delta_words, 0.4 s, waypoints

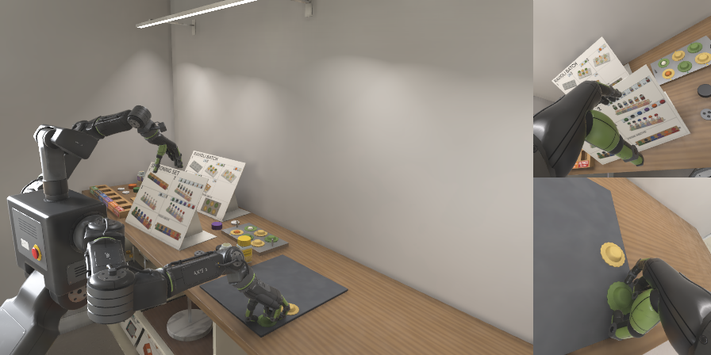R 19 639 886, 0 100 0, 99 0 10, 30, tips 16 16 108, 16 78 108, 6 44 64, -10 41 58, -21 41 52. L -367 327 1379, 0 100 0, -60 0 -80, 96, tips 15 12 123, 21 -106 124, 4 -106 125, -13 -107 122, -28 -104 102. Base. Camera 645, 1 25 97, 100 -3 0

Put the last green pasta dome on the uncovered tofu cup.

R left 2 up 39 away 9 ccw 2 close 15t500503499i500496499m500500500r499501499l500500500 L left 1 tipaway 0 B500500500
